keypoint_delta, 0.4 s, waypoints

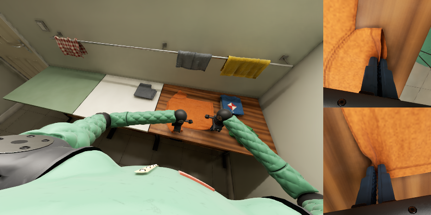R 403 805 370, 0 100 0, 24 0 97, 5. L 118 804 366, 0 100 0, -23 0 -97, 3. Base. Camera 825, 0 81 59, 100 0 0

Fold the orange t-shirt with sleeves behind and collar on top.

R493500471498500496501499504 L493499471502501504500501495 B500500500
